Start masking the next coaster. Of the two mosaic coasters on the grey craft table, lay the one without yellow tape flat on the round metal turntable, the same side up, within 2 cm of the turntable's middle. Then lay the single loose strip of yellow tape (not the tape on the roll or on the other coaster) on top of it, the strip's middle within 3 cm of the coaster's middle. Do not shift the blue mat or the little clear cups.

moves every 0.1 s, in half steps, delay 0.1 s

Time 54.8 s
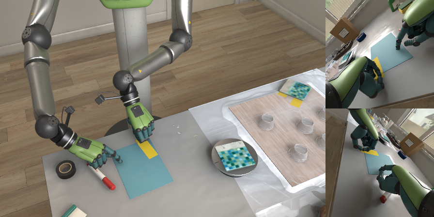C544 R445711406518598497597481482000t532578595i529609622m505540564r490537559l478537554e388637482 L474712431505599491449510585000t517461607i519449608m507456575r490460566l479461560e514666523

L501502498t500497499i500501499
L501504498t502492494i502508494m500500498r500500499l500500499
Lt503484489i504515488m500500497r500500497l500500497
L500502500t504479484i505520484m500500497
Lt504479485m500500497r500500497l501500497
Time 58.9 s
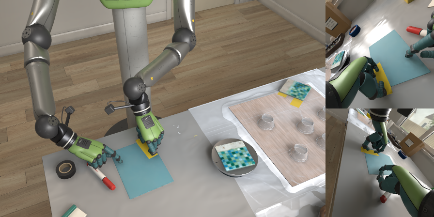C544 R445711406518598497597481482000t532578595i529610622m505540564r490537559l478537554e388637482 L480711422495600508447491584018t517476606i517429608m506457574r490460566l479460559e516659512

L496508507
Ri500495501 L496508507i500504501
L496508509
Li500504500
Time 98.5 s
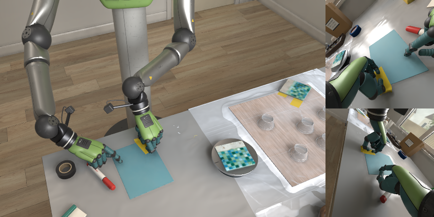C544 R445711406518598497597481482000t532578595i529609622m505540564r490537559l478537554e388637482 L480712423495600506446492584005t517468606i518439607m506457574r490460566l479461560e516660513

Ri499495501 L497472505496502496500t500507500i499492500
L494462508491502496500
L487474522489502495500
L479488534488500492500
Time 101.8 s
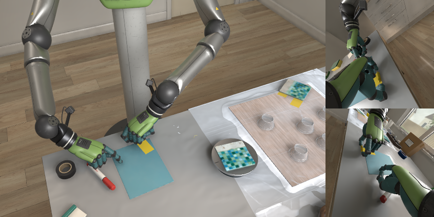C544 R445711406518598497597481482000t532578595i529610621m505540564r490537559l478537554e388637482 L473712432498600499590502544028t516483607i516423608m506457574r490460566l479461560e546647506

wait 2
Lt500496500i500503500
L500500500t501494500i501505500
Li501505500
Li501505500
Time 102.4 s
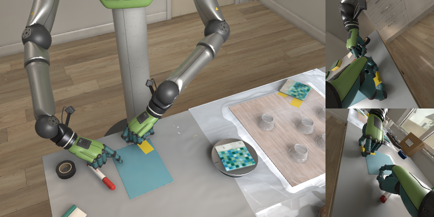C544 R445711406518598497597481482000t532578595i529610621m505540564r490537559l478537554e388637482 L473712432498600499590502544024t516480607i516425608m506457574r490460566l479461560e546647506

Li500505500
Li500505500
Lt500502499i501505500
Li501505500
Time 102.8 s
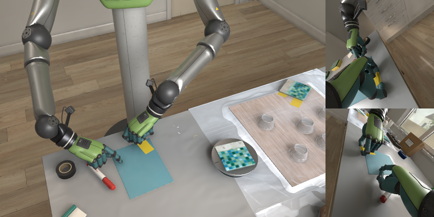C544 R445711406518598497597481482000t532578595i529610621m505540564r490537559l478537554e388637482 L473712432498600499590502545020t517479607i517431608m506457574r490460566l479461560e547647506

Li501506500
Li500506499
Li500506499
Li500504499
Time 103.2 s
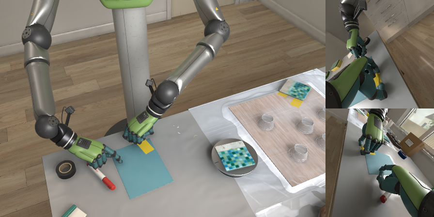C544 R445711406518598497597481482000t532578595i529610621m505540564r490537559l478537554e388637482 L473712432498600499590502544020t517481606i518435609m506457574r490460566l479461560e546647506

Lt500498500i501503499r500500499l500500499
Li500501499r500500499l500501500
Lt500496500r499500500
Lt501495500
Lt500495500i500501500
Lt500495500i500501500l500499500
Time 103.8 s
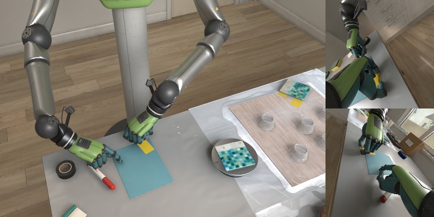C544 R445711406518598497597481482000t532578595i529610621m505540564r490537559l478537554e388637482 L473712432498600499590502545015t518477607i518436608m506457574r489460566l478462560e547647506

Ri500495501 Lt499498499i500503499r501500500
Lt500496498i501505498m500500498r501500497l501499498
Lm501500497l501500497
Ri499494502 Lm501500497r500500497l501500497
Li500504499m500500497r500500497l500500498
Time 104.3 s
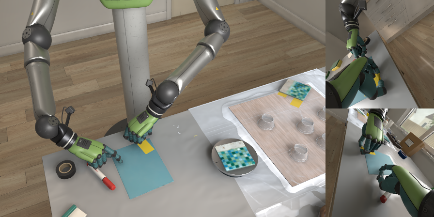C544 R445711406518598497597482482000t532578595i529610621m505540564r490537559l478537554e388637482 L473712432498600499589502545010t518473606i518438607m506457572r490460564l479461558e547647506

Lt499499500m500500497r500500497l500500498
Lm500500497l500500498
Ri499493503 Lt500497500i501504499m500499498r500499498l500499498
Lt500495499i501507498m500499498l500499498
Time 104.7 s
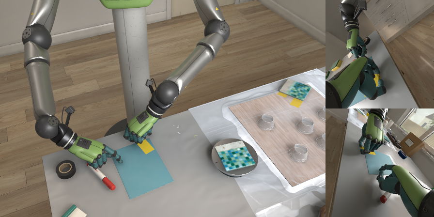C544 R445711406518598497597482482000t532578595i529610621m505540564r490537559l478537554e388637482 L473712432498600499590502545008t517471605i518439607m507457568r490460561l479461555e546647506

Ri499494503 L500504500t500493498i501508497m500499497r500499498l500499498
Lt500493498i501508497r499499498l500499498
Li501507498m500499497r499499498l500499498
Ri500495501 Lt501494498
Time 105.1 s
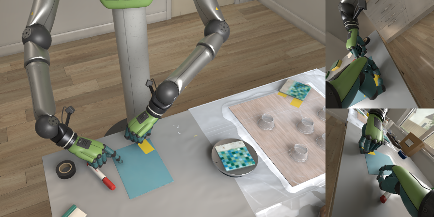C544 R445711406518598497597481482000t532578595i529610622m505540564r490537559l478537554e388637482 L473712432498600499590502545002t518467605i519444606m507456565r490459558l478459553e546647506

Ri500496501 Lt501494498i501505499r500499498
Ri500495501 L503500499i501505499
Lt500496499i501505498r500499499
Ri499495502 Lt500495499i501506498
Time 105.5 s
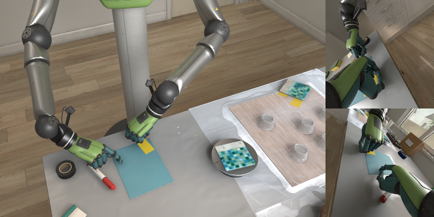C544 R445711406518598497597482482000t532578595i529610621m505540564r490537559l478537554e388637482 L473712432498600499590502544000t518462604i520448606m507455563r490457556l478458551e546647506

L501496498
L501492498t500495498i501506497
L501488498t500494498i500507497
L501486498
L501486498i501507496
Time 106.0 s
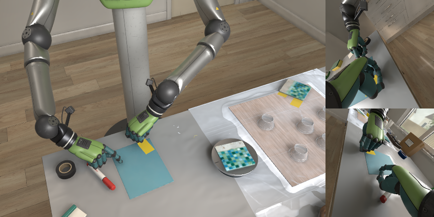C544 R445711406518598497597481482000t532578595i529610621m505540564r490537559l478537554e388637482 L473711432498600499589502545000t518461605i520449607m507455563r490457556l478458551e547647506

L501488498t501493497i502508496
hold
hold
Lt501492496i502508495
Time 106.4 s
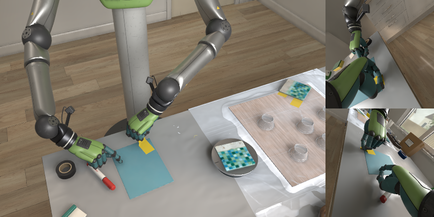C544 R445711406518598497597481482000t532578595i529610621m505540564r490537559l478537554e388637482 L473709431498600499590502545000t517462606i519450608m507455563r490457556l478458551e548646506

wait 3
L500500500
hold
L500496500
L501492498
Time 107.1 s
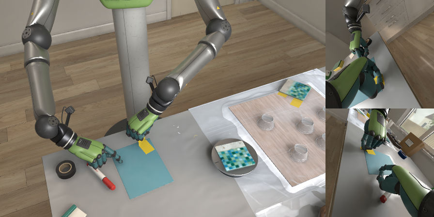C544 R445711406518598497597481482000t532578595i529610621m505540564r490537559l478537554e388637482 L473709431498600499590502545000t517461606i519450608m507455563r490457556l478458551e548646506

L501488498
L503488499
L503488499
L503488499
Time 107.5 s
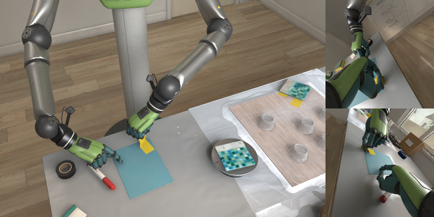C544 R445711406518598497597481482000t532578595i529610621m505540564r490537559l478537554e388637482 L474706431498600499589502545000t517462606i519450608m507455563r490457556l478458551e549645505

L500492500
hold
Lt502492496
hold
L500500500
L501494498
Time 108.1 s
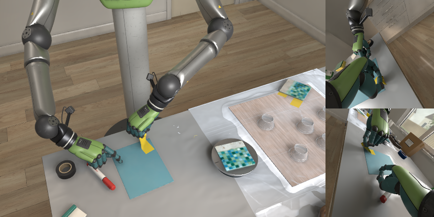C544 R445711406518598497597481482000t532578595i529610621m505540564r490537559l478537554e388637482 L474705431498600499589502545000t517461606i519450608m507455563r490457556l478458551e549645505

L504484496
L508476493
L510476494
L510476494
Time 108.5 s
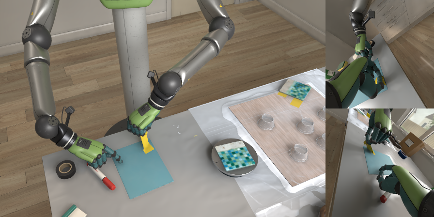C544 R445711406518598497597481482000t532578595i529610621m505540564r490537559l478537554e388637482 L475701430498600499590502545000t517461606i519450608m507455563r490457556l478458551e550644505

Ri499494501 L508476493
L508476493
L507476495
L507476495
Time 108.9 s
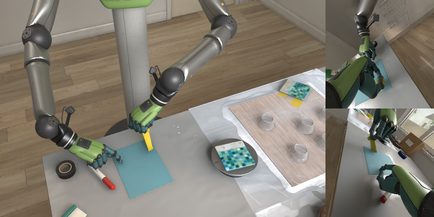C544 R445711406518598497597482482000t532578595i529609621m505540564r490537559l478537554e388637482 L477696429498600499589502545000t517461606i519450608m507455563r490457556l478458551e552642504

Ri500495502 L508476493
L507484495
L503494499
hold
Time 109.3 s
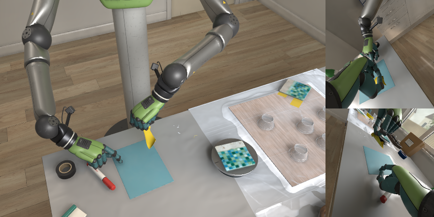C544 R445711406518598497597482482000t532578595i529610621m505540564r490537559l478537554e388637482 L479692428498600499589502545000t517461606i519450608m507455563r490457556l478458551e553640503

Ri499494503
hold
hold
hold
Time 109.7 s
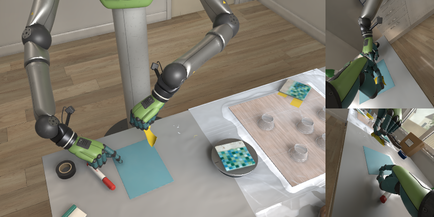C544 R445711406518598497597482482000t532578595i529610622m505540564r490537559l478537554e388637482 L478692428498600499590502545000t517461606i519450608m507455563r490457556l478458551e553640503

hold
hold
hold
hold
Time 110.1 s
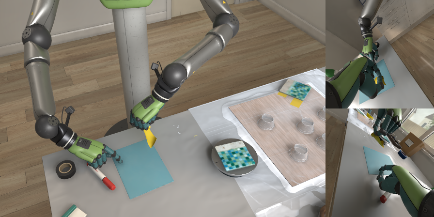C544 R445711406518598497597481482000t532578595i529610622m505540564r490537559l478537554e388637482 L479692428498600499589502545000t517461606i519450608m507455563r490457556l478458551e553640503

hold
hold
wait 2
R497496501i499495501 L513496495
R497480501 L529490490
